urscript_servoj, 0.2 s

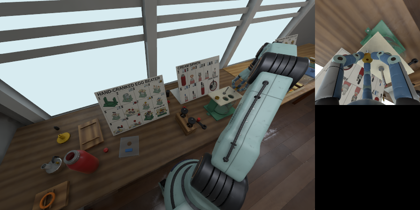R joints 63 47 56 7 73 -167, 316 -576 178, 6 -1 -100, -21 98 -3, 19, tips 0 -18 146, 15 9 145, -16 8 146. Torso joints 318. Base. Head -25 50. Camera 38 178 666, 58 -27 -76, -42 -91 0
servoj([1.0940, 0.8194, 0.9836, 0.1196, 1.2657, -2.9116])
rq_move(220)
set_thumb([0.000, -0.018, 0.146])
set_index([0.015, 0.009, 0.145])
set_middle([-0.016, 0.008, 0.146])
set_torso([0.318])
set_base([0.000, 0.000, 0.0000])
set_head([-0.4369, 0.8709])

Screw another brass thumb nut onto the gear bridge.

servoj([1.0934, 0.8212, 0.9943, 0.1199, 1.2531, -2.9128])
rq_move(247)
set_thumb([0.000, -0.009, 0.141])
set_index([0.002, 0.003, 0.138])
set_middle([-0.002, 0.001, 0.139])
set_head([-0.4351, 0.8723])
